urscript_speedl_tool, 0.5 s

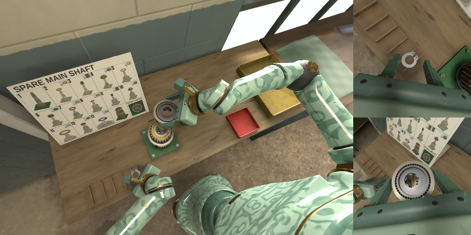R 18 525 227, -64 76 12, 17 -1 99, 94. L -93 724 28, -47 85 25, 45 -1 89, 55. Base. Camera 783, 9 93 36, 100 -10 0

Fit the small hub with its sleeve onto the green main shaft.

speedl(in_tool([-0.012, -0.066, 0.047, 0.00, 0.00, -0.01]), a=5) # right
rq_move(61) # right
speedl(in_tool([-0.004, -0.005, 0.008, 0.01, 0.00, -0.03]), a=5) # left
rq_move(127) # left
set_base([0.000, 0.000, 0.000])
